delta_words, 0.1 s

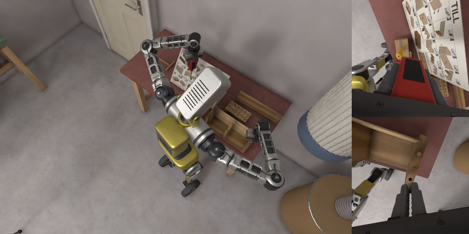R 452 1375 496, 0 100 0, 99 0 -15, 6. L 83 1180 941, -2 100 0, 94 2 35, 42. Base. Camera 1580, -2 90 43, 100 2 0

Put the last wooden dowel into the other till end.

R down 9 tipaway 0 close 6 L up 1 close 10
